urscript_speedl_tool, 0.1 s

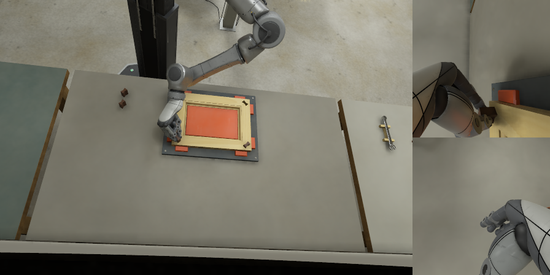R -508 398 483, 54 -17 -82, -84 -2 -55, 104, tips 9 -10 133, 25 112 135, 7 113 135, -11 113 131. L 12 903 384, 44 72 -54, 73 7 68, 0, tips 17 -40 134, 18 -58 136, 7 -49 68, -11 -47 60. Base. Camera 955, 13 91 39, 99 -14 0

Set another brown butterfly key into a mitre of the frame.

speedl(in_tool([0.000, 0.000, 0.000, 0.00, 0.00, 0.00]), a=5) # right
rq_move(0) # right
set_thumb([0.000, 0.000, 0.000]) # right
set_index([0.000, 0.000, 0.000]) # right
set_middle([0.000, 0.000, 0.000]) # right
set_ring([0.000, 0.000, 0.000]) # right
speedl(in_tool([0.000, 0.000, 0.000, 0.00, 0.00, 0.00]), a=5) # left
rq_move(254) # left
set_thumb([0.000, 0.000, 0.000]) # left
set_index([0.000, 0.000, 0.000]) # left
set_middle([0.000, 0.000, 0.000]) # left
set_ring([0.000, 0.000, 0.000]) # left
set_base([0.000, 0.000, 0.00])
